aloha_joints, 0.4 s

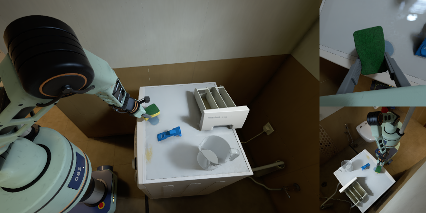R joints -2 50 33 127 42 -32 129, 490 263 46, 46 22 -86, 44 -90 0, 49. Torso joints 222. Camera 524 -199 733, 4 59 -81, 99 -10 -2
[-0.039, 0.867, 0.573, 2.210, 0.730, -0.551, 2.247, 0.61, 0.222]

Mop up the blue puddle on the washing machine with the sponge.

[-0.081, 0.891, 0.572, 2.180, 0.754, -0.559, 2.237, 0.59, 0.222]
